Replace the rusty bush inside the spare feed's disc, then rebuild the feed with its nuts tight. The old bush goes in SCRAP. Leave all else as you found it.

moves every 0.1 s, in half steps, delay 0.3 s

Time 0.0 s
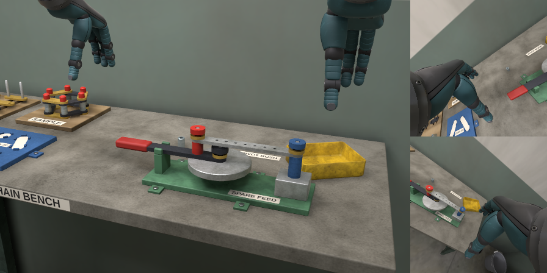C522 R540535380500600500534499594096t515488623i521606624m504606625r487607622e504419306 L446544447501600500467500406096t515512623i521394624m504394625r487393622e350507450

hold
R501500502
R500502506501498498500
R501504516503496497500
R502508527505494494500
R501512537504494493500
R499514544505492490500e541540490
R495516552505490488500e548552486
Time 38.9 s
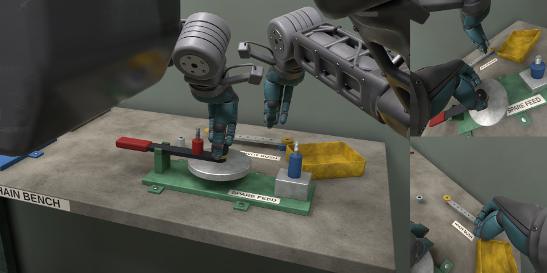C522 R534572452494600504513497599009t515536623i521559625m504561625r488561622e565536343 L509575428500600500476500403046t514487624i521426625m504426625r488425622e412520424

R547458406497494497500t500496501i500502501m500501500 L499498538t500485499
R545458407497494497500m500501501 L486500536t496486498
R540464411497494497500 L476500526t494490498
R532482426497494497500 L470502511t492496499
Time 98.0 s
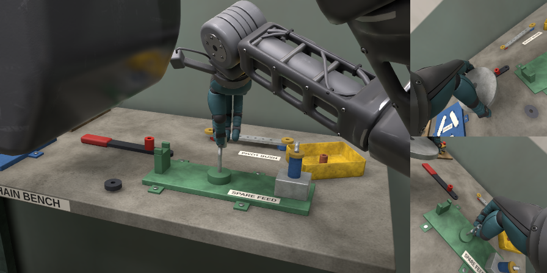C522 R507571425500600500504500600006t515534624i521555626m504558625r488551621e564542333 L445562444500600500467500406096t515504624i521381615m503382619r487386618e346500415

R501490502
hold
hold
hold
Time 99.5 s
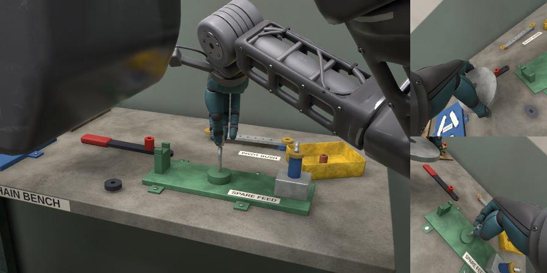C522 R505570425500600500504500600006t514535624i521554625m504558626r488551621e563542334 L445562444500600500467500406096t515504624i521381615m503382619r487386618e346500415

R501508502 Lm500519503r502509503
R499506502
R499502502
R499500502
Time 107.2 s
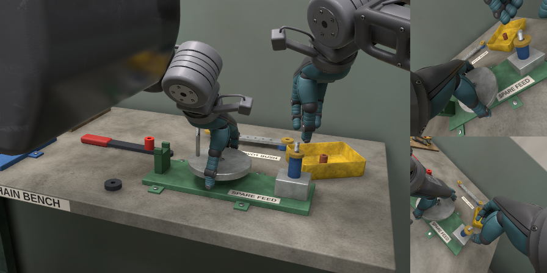C522 R540561412500600500504500600037t515521625i521573625m504574625r488573621e584521309 L507585422499600500467500406096t515504624i521381614m503382619r486386618e410523422

R501498502
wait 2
Lt498461499m502518503
L502500501t499481502i499505502m501508502r501504501
Lt500501500i500499500m500499500r500499500
L500498500t500502499i500497498m500497498r500497498
Lt497503498i500495496m500496496r500496497
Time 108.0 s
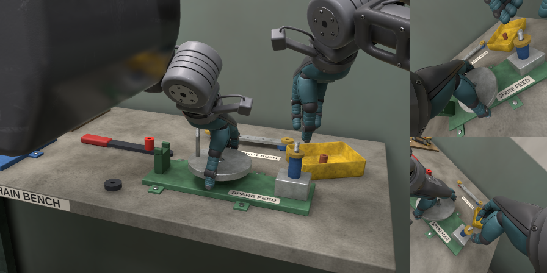C522 R540561412500600500504500600037t515521625i521573625m504574625r488573621e584522309 L507585422499600500467500406096t515504624i521381614m503382619r486386618e410524422

Lt501511495i500493494m500491491r501487490
Lt500524486i500494495m501491492r501490492
Lt501522488i500495497m501495496r501492493
Lt499513492i500499500
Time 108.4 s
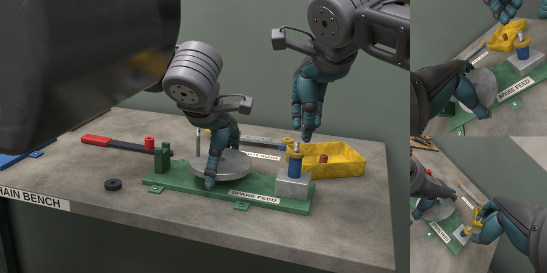C522 R540561413500600500504500600037t515521625i521573625m504574625r488573621e584522309 L507585423499600500467500406096t514508623i521378612m503379617r486383616e410524422

Lt500506494
Li500501501
Lt501502498
hold
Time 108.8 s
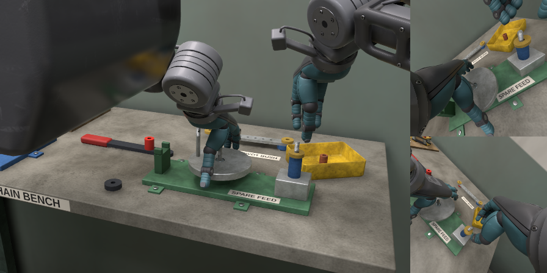C522 R540561413500600500504500600037t515521625i521573625m504574625r488573621e584522309 L507585423499600500467500406096t514532611i521372608m504371610r487371607e410524422

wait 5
L499502498
hold
hold
hold
R515496495 L500476500
R530494489 L500450500
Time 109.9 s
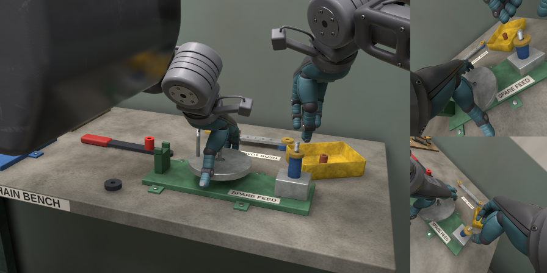C522 R540561413500600500504500600037t515521625i521573625m504574625r488573621e584522309 L507585422499600500467500406096t515534608i521372609m504372610r487371606e410524422

R538492487 L502418501e501468516
R532494488 L502404499e504460520
R519496494 L499394502e504456522
L495402504t500497503i500506505m500506505r500506505
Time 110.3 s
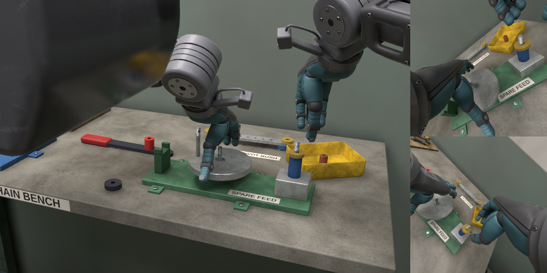C522 R543560412500600500504500600037t515521625i521573625m504574625r488573621e586519307 L507580422499600501467500406096t515534608i521372609m504372610r487371606e410523423

L485428511t500490509i500512510m500512510r500512510
L470460524500502500500t500488509i500512509m500512509r500512509
L448496541500504500500t500490506i500513508m500512508r500513508
L430520552t500494503i500513508m500513507r500513507
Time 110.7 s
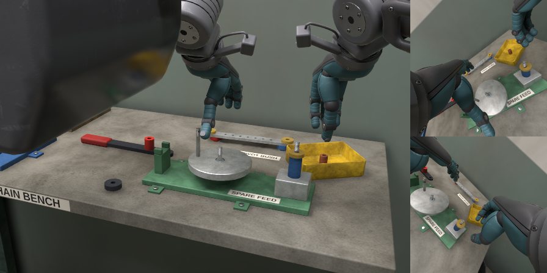C522 R547560410500600500504500600037t515521625i521573625m504574625r488573621e587515304 L507563422499600500467500406096t515534608i521372609m504372610r487371607e410515427

L418534560500504500500i500511506m500512505r500512505e399494503
L417536563499504498500t500497502i500511504m500512503r500511502e395490498
L415534565499506498500t500495503i500511501m500511500r500512500e395490492
L415536563t500492504i500512500m500512500r500512500e399492484
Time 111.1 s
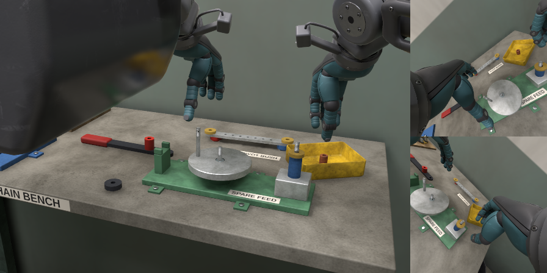C522 R547559410500600500504500600037t515521625i521573625m504574625r488573621e587515304 L497557430499600501465500406096t515521618i521390622m504389623r487389619e399513429

L415536563502504499500t500488504i500511500m500512500r500512500e406488480
L415536563502504499500t500487503i500513500m500512500r500513500e411486477
L415536565501506498500i500513500m500512500r500512500e417486473
L415536563499506498500t500487500i500512500m500512500r500512500e422484471
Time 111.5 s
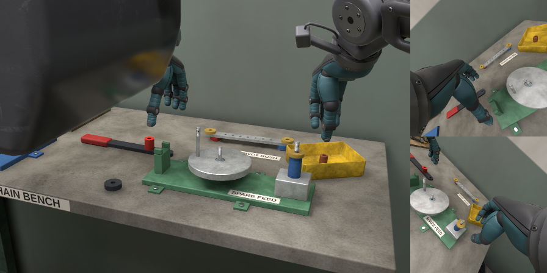C522 R547560410500600500504500600037t515521625i521573625m504574625r488573621e587515304 L480564443500600501461501408096t515516622i521405625m504405625r487405621e378511427

L415536563499504498500t500489500i500505500m500507500r500505500e431482471
L417534563499504498500t500489500i500505500m500505500r500505500
L420536562501504498500t500489500m500503500
L429538555502504499500t500489500
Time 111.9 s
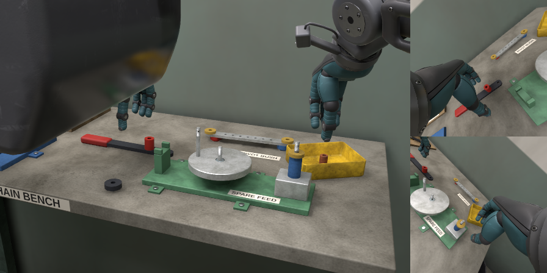C522 R547560410500600500504500600037t515521625i521573625m504574625r488573621e587515304 L463572456501600501458502409065t515501625i521421625m504420625r487421622e361508422

L453540537t500497500i500503500m500502500
L476540518t501483497i500511498m500506498
L493528506t500494500i500502500m500502500
Lt502479496i500508498m500505499
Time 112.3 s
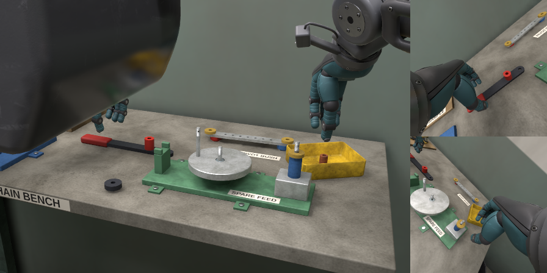C522 R547560410500600500504500600037t515521625i521573625m504574625r488573621e587515304 L447579468502600502455503411045t515486625i521426625m504425625r487425622e351506417

Lt500505501i500493501m500497501
Li500494501
hold
hold
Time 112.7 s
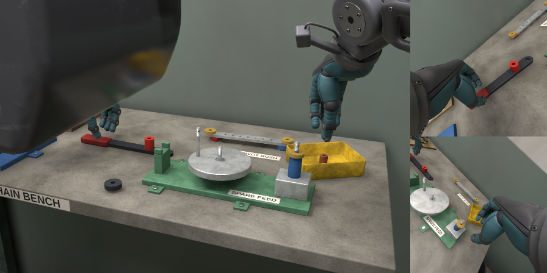C522 R547560410500600500504500600037t515521625i521573625m504574625r488573621e587515304 L444585470502600502455503411028t516473623i521432624m504429625r487426622e351507416

hold
hold
hold
R499500498
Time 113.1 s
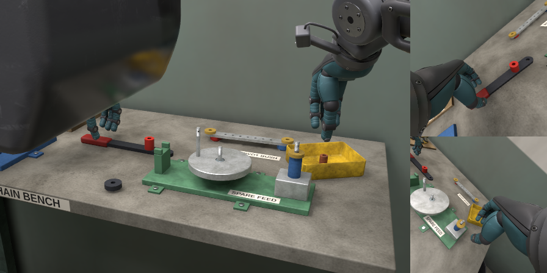C522 R547560410500600500504500600037t515521625i521573625m504574625r488573621e587515304 L444585470502600502455503411039t515480624i521426625m504427625r487426622e351507416

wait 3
L501514502
L499528504
L501534502
L499530502
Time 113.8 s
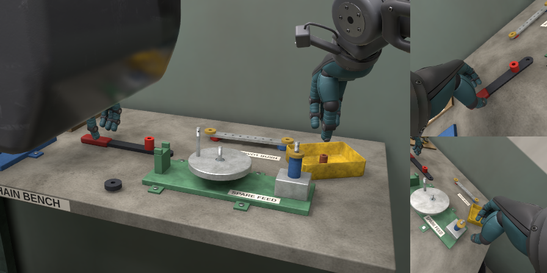C522 R547560410500600500504500600037t515521625i521573625m504574625r488573621e587515304 L444585471502600502455503411039t515480624i521426625m504427625r487426622e351507416

L500518500
hold
hold
Lt500494500i500505500m500505500r500505500
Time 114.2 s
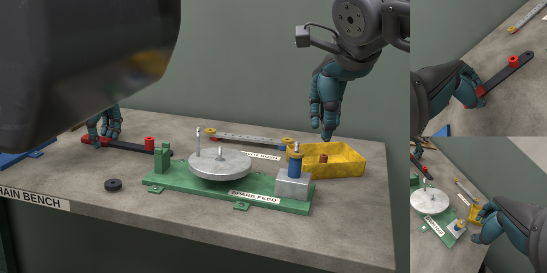C522 R547560410500600500504500600037t515521625i521573625m504574625r488573621e587515304 L444591471502600502455503411039t515480624i521426625m504427625r487426622e352509416

hold
L500502500t500494500i500505500m500505500r500505500
Lt500495500i500505500m500505500r500505500
Lt500495500i500505500m500505500r500505500
Lt500495500i500506500m500505500r500505500
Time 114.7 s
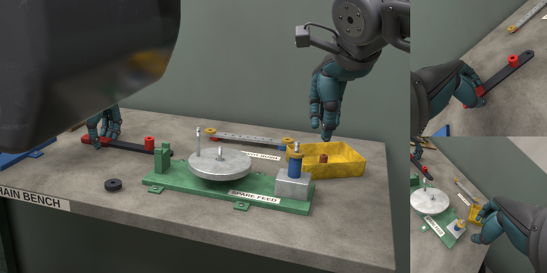C522 R547560410500600500504500600037t515521625i521573625m504574625r488573621e587515304 L444591471502600502455502411033t515478625i521430625m504430625r487429622e352510416

Lt500494500i500500499m500505500r500505500
Lt500499500m500505500r500505500
Lt501487497i500508498m500502499r500505500
Lt503468488i499520495m500508496
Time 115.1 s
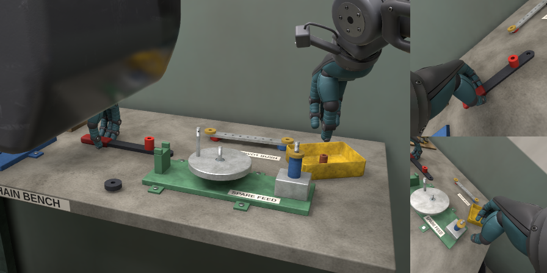C522 R547560410500600500504500600037t515521625i521573625m504574625r488573621e587515304 L444591471502600502455503411025t515475625i521434626m504436625r487435622e352510416

Lt506452475i499528489m501513493r501507497
Lt507449471i499531486m501515493r501509497
Lt507449470i499532485m501516492
Lr501508497
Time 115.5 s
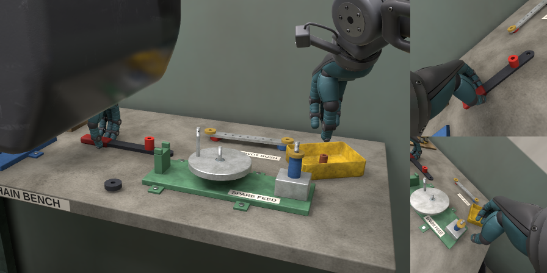C522 R547560410500600500504500600037t515521625i521573625m504574625r488573621e587515304 L444591471502600502455503411022t516473625i521436625m504438625r487440622e352510416

Lm500516493
hold
hold
L498500501495500489500e491490498
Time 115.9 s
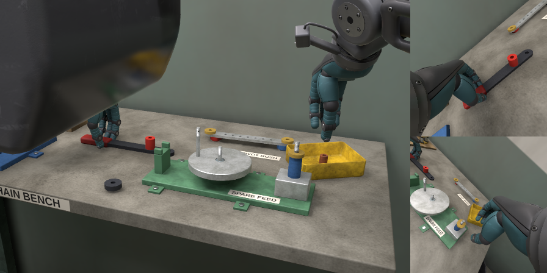C522 R547560410500600500504500600037t515521625i521573625m504574625r488573621e587515304 L444591471502600502455503411020t517472625i522436626m504438625r488441622e352510416

L498496501490500480500
L496490501490500482500t504450471m501515493
L498482501
R502500499 L501472502
L502468501
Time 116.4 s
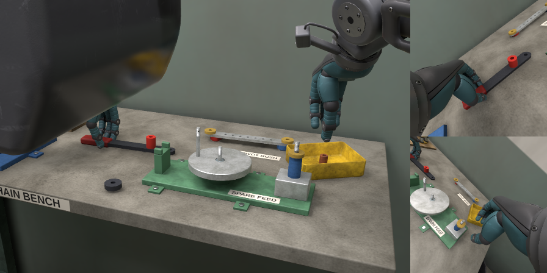C522 R547560410500600500504500600037t515521625i521573625m504574625r488573621e587515304 L444591471510599498455503411020t518472625i522436626m504439625r488442621e351508415

L501476502
hold
hold
hold
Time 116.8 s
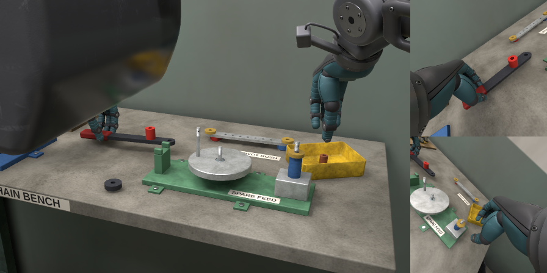C522 R547560410500600500504500600037t515521625i521573625m504574625r488573621e587515304 L444587471512599497455503411020t518472625i522436626m504439625r488442621e349506415

Lt502450471i498533484r501506498
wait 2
L500478500
L500456500
L501428502
L502420499
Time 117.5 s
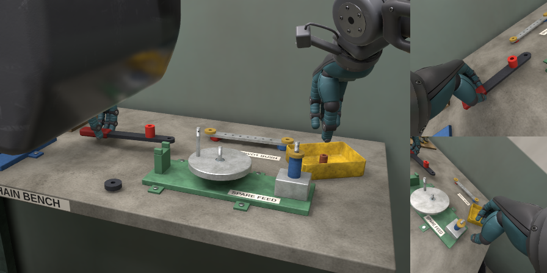C522 R547560410500600500504500600037t515521625i521573625m504574625r488573621e587515304 L444585471512599497455503411020t517472625i520436626m504438625r488441621e349506415

L510422491
L522438477500502500500
R500500500 L541458454500506500500e509490510
L557472439500506500500e520496517
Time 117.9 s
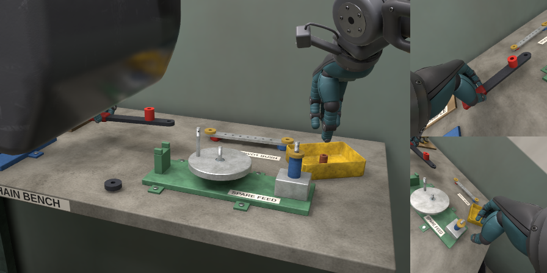C522 R547560410500600500504500600037t515521625i521573625m504574625r488573621e587515304 L444574471512599497455503411020t517472625i520436626m504438625r488441621e346502414

L566480428500506500500
L567480425500506500500
L567480423500508500500
L564480428501508502500
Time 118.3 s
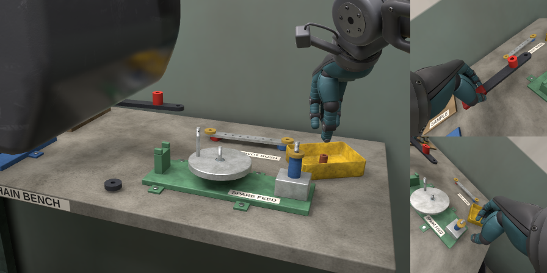C522 R547560410500600500504500600037t515521625i521573625m504574625r488573621e587515304 L451564463511599497453503412020t517472625i520436626m504438625r488441621e347499416

L558484436501508502500
L547490448500506500500t501450471r500506498
L529506466e526510511
L515518481e516508506
